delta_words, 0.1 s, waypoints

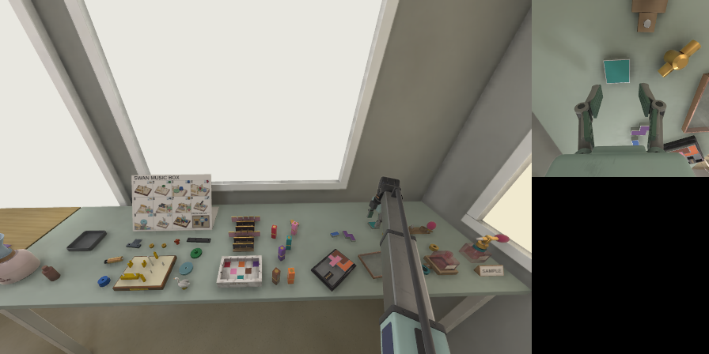R 579 689 700, -1 100 0, 9 0 -100, 57. Base. Camera 740, 0 51 86, 100 0 0

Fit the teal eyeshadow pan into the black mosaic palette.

R right 4 down 3 away 5 ccw 1 B500500500
